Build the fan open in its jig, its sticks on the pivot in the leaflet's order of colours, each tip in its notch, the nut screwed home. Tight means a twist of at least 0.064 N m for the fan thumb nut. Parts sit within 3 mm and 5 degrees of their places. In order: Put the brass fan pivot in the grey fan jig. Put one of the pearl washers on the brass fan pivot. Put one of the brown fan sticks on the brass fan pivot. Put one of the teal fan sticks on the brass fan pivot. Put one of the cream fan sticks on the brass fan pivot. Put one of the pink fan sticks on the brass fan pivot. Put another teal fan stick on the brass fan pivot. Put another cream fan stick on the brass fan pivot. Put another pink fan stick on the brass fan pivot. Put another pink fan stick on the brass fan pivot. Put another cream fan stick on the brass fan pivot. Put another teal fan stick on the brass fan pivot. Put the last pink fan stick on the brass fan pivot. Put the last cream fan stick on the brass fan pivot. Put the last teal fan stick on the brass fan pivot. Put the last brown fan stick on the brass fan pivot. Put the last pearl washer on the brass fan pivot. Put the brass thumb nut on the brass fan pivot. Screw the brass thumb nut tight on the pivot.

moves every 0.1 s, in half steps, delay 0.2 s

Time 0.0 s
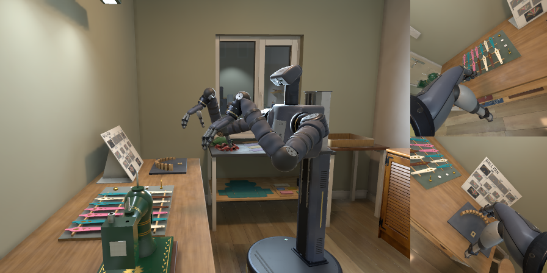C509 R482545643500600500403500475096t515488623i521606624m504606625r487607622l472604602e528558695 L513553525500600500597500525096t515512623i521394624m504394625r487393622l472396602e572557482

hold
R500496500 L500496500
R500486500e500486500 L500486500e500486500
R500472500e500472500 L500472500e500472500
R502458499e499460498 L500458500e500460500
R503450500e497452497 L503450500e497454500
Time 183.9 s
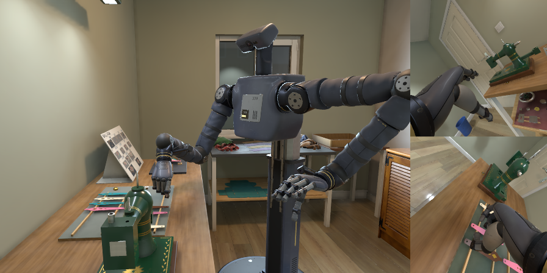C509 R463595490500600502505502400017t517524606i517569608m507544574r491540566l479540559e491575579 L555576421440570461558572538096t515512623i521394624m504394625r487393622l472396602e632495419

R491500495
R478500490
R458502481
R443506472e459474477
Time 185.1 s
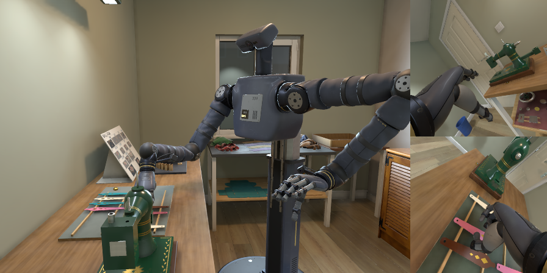C509 R448603483500600502505502400017t517524606i517569608m507544574r491540566l479540559e483570572 L556576421440570460558572539096t515512623i521394624m504394625r487393622l472396602e632495419

R500508500
R500516500
R501524502
R500530503
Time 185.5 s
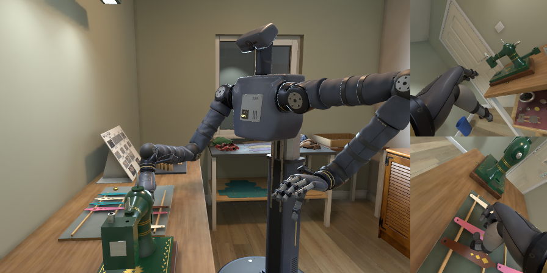C509 R448605483500600502505502400017t517524606i517569608m507544574r491540566l479540559e483570572 L555576421440570460558572538096t515512623i521394624m504394625r487393622l472396602e632495419

R500528500
R500520500
hold
hold
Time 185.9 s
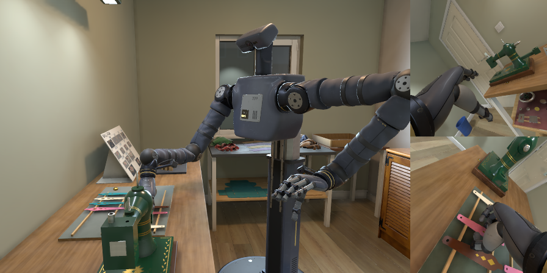C509 R448610483500600502505502400017t517524606i517569608m507544574r491540566l479540559e484571573 L555576421440570460558572538096t515512623i521394624m504394625r487393622l472396602e632495419

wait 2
R500500500t500504500i500495500
hold
Rt501504500i501494500
Ri501494500
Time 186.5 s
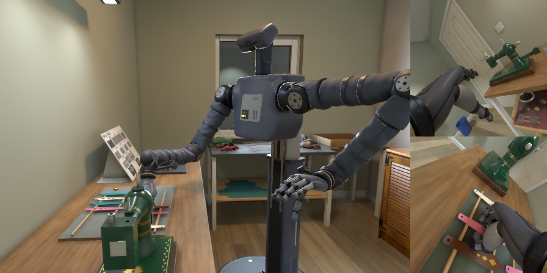C509 R448611483500600502505502400016t517525606i517568608m507544574r491540566l479540559e484571573 L555576421440570460558572538096t515512623i521394624m504394625r487393622l472396602e632495419

Rt501502500i501494500
Rt500502500i501494500
Rt499500500i500499499
Ri500499498m500500498r499500499l500500499
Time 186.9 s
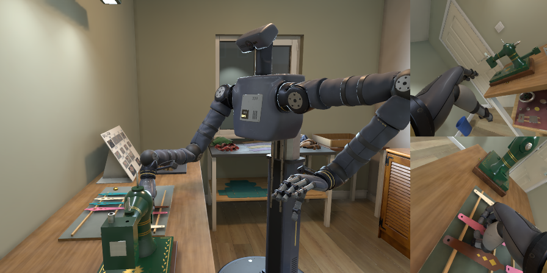C509 R448611483500600502505502400008t518529607i518561609m507544574r491540566l479540559e484571573 L555576421440570460558572539096t515512623i521394624m504394625r487393622l472396602e632495419

Rt500500499m500500497r499500498l500500498
Rt500502499i500497499r500500497
hold
hold
R500500500
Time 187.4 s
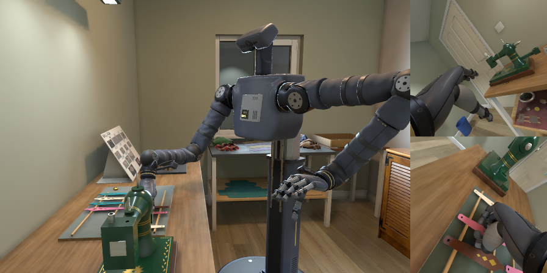C509 R448611483500600502505501400007t517529606i518560608m507544571r490540563l478540557e484571573 L555576421440570460558572538096t515512623i521394624m504394625r487393622l472396602e632495419

R500490500
R498476501
R498450504
R500434516
R500438547
